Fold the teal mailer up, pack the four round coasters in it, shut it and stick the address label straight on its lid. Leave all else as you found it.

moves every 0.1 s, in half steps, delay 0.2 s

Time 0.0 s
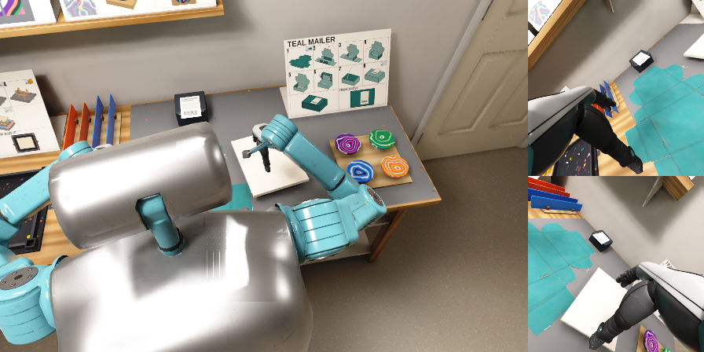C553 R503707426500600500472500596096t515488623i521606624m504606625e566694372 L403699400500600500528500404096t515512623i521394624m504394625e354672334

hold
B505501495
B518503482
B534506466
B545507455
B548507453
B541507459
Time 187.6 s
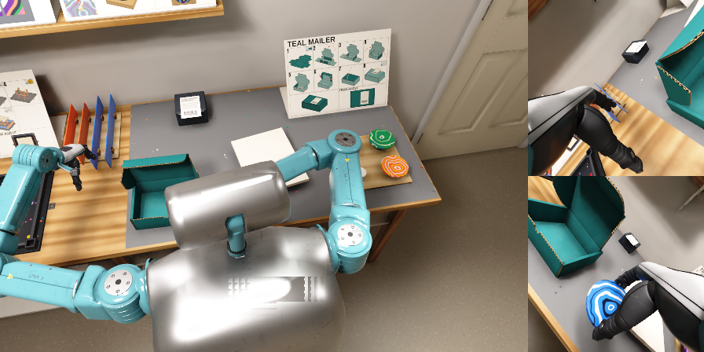C553 R475735402501600500451501587088t515497625i522599626m504600626e550692416 L367722419500600500496500400096t515512623i521396625m504394625e359686325

R391504505501474502500e427500490
R395506517501478502500e436502488
R395506521499478503500e435502484
R397506523499480503500e436502481
R398504524499480503500
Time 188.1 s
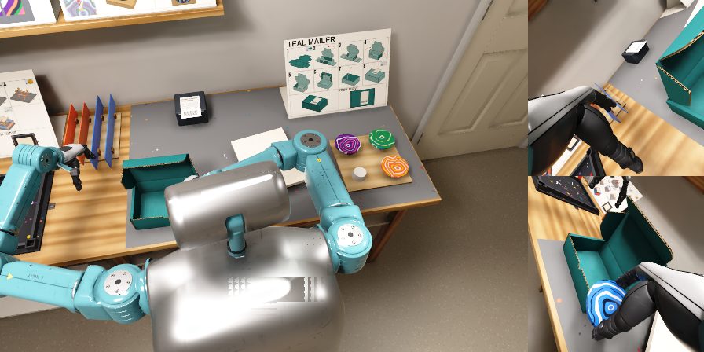C553 R446736402501600500431501572088t516497625i520600626m504599626e530692413 L367722419500600500496500400096t515512623i521396625m504394625e359686325

R410504521501482502500
R447502512
hold
R501498504499500503500
R502498503499500503500
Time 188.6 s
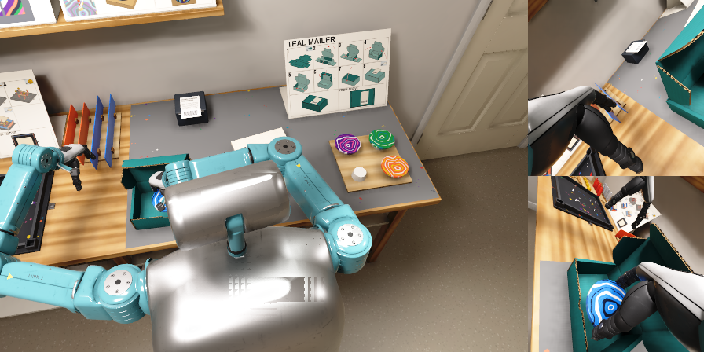C553 R428737406501600500423501564088t516497625i520600626m504600626e518692409 L367722419500600500496500400096t515512623i521396625m504394625e359686325

R499500503t501540498i499471502
hold
hold
hold
hold
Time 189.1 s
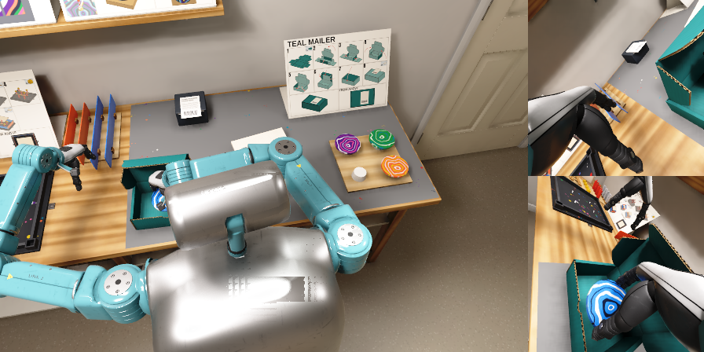C553 R428737406500600500423500564088t516497625i520599626m504599626e519692409 L367722419500600500496500400096t515512623i521396625m504394625e359686325

hold
Rt500540498m502488500
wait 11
Rt503541498m500488500
hold
hold
hold
hold
hold
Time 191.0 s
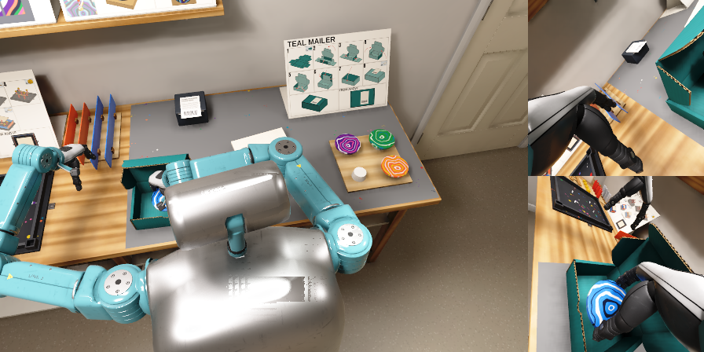C553 R428737406500600500423500564088t514497625i521599626m504599626e519692409 L367722419500600500496500400096t515512623i521396625m504394625e359686325

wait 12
Rt504540498
hold
hold
hold
R488524518
R477548533
R479564529t501540498m501488500
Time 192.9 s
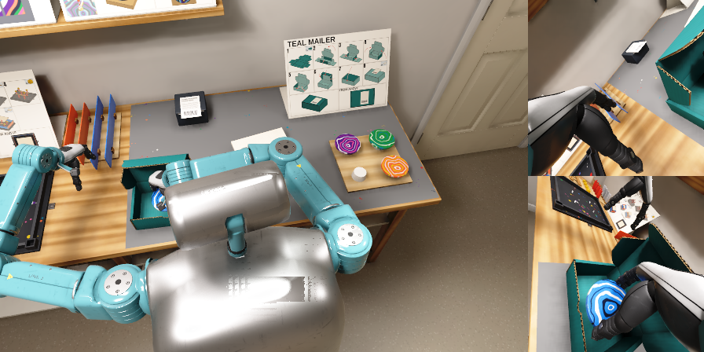C553 R427741409500600500423500564088t516497625i520599626m504599626e518693409 L367722419500600500496500400096t515512623i521396625m504394625e359686325

R489568515
R497570507e497532492
R498566504e500538490
R499546503e502538489
R500528500t500540498m502488500e502532492
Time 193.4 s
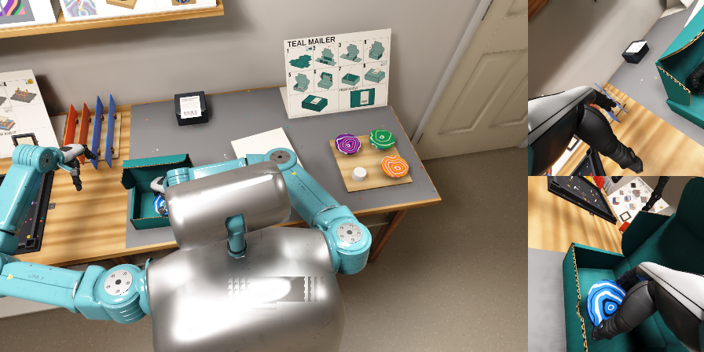C553 R424756412500600500423500564088t516497625i520599626m504599626e516702406 L367722419500600500496500400096t515512623i521396625m504394625e359686325

R501516502
R500514500
R500508500
hold
hold
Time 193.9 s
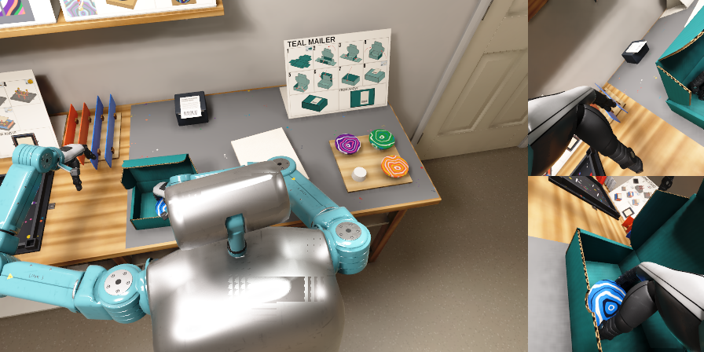C553 R424762412500600500423500564088t515497625i521599626m504599626e516707404 L367722419500600500496500400096t515512623i521396625m504394625e359686325

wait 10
Rt501526501i499481502m500492500
Rt500506501i500496501m500498500
Rt500499500i500501500m500501500
Rt500499500i500501500m500502500
Rt500499500i500501499m500502500
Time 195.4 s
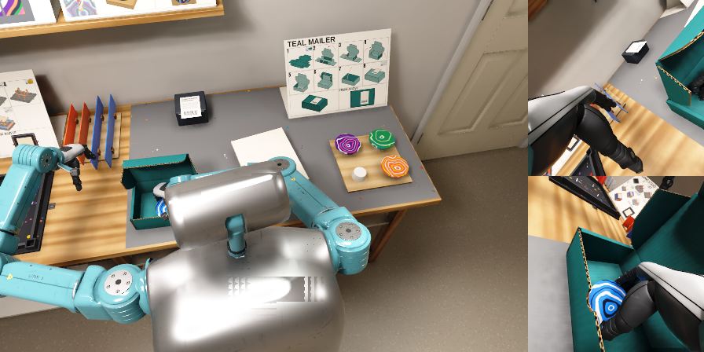C553 R424762412500600500423500564092t514494624i521601626m504600626e516707404 L367722419500600500496500400096t515512623i521396625m504394625e359686325

Rt500499500i500502499m500503500
Rt500495499i500503499m500504500
Ri500506498
Rt501496499i500507498m500502500
Ri500505498
Ri500503499m500501499
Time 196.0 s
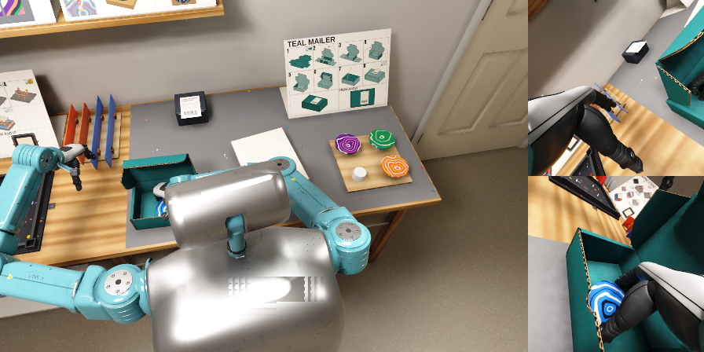C553 R424762412500600500423500564096t515489623i521603625m504605626e516707404 L367722419500600500496500400096t515512623i521396625m504394625e359686325

hold
R500492500
R500466500
R501436497
R503412491
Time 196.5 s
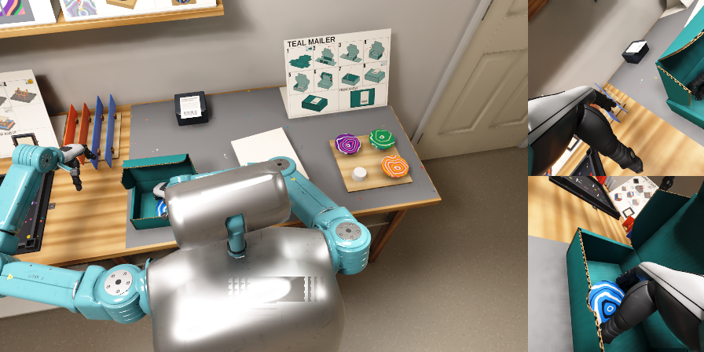C553 R424759412500600500423500564096t515488623i521606624m504606625e516706405 L367722419500600500496500400096t515512623i521396625m504394625e359686325

R515408483
R546418468e533448526
R581438459e560454534
R608464462499502498500e583476535
R622486469499504498500e596496531
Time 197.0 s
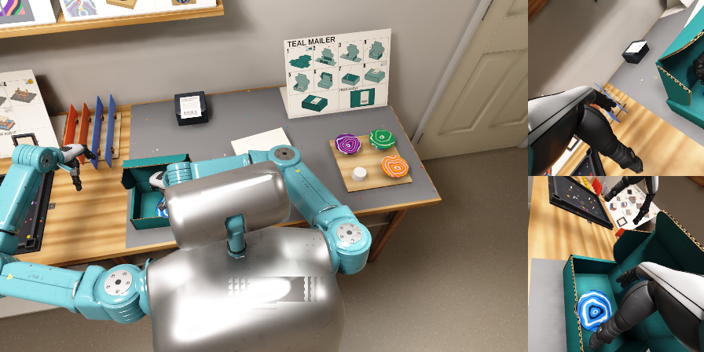C553 R431739407499600500423499564096t515488623i521606624m504606625e523695411 L367722419500600500496500400096t515512623i521396625m504394625e359686324

R628492477499504498500e604500523
R628494485499504498500e609500517
R627496505e619500507
R623498530499504498500e629498496
R617500553499504498500e637494483
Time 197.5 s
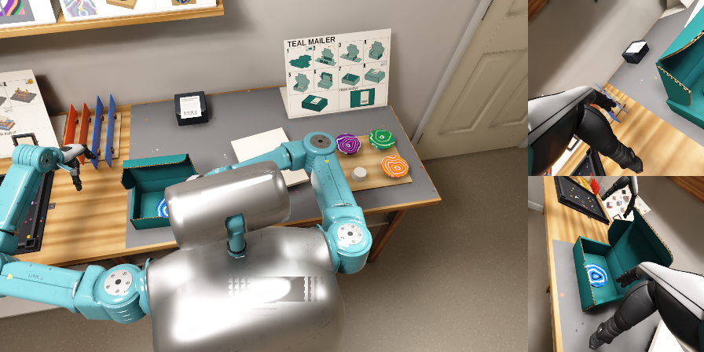C553 R462735401499600501425499566096t515488623i521606624m504606625e551694416 L367722419500600500496500400096t515512623i521396625m504394625e359686324

R611502566498506497500e636492472
R609502573e630492459
R606502573499504498500e621490450
R606502573500506500500e608490442
R606500575500506500500e598488437
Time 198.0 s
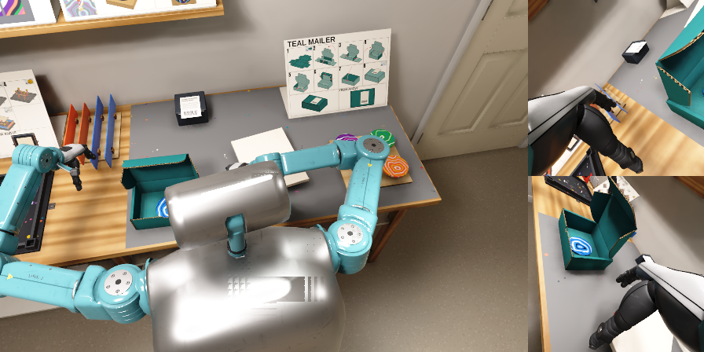C553 R492735416500600500427500569096t515488623i521606624m504606625e586692408 L367722419500600500496500400096t515512623i521396625m504394625e359686324

R607500574500504500500
R606502573500504500500
R606502573500506500500
R607500574501506497500
R607500574501506497500
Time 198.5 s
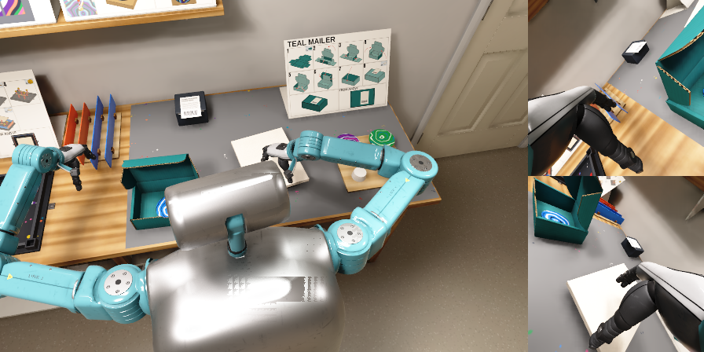C553 R520735435499600500430500572096t515488623i521606624m504606625e607690392 L367722419500600500496500400096t515512623i521396625m504394625e359686324

R607500574
R606502573500504500500
R603504572500504500500
R599508570502506499500e504496495
R597514567502506499500e498496504
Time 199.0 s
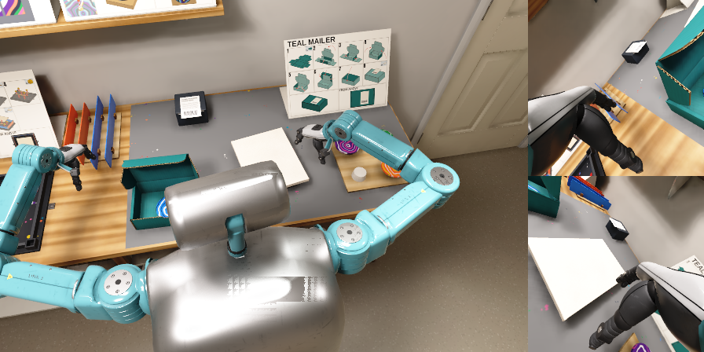C553 R548735455500600499434500575096t515488623i521606624m504606625e613689384 L367722419500600500496500400096t515512623i521396625m504394625e359686324

R593516565
R589520562502504499500
R589522562502504499500
R579524555502504499500
R546526531
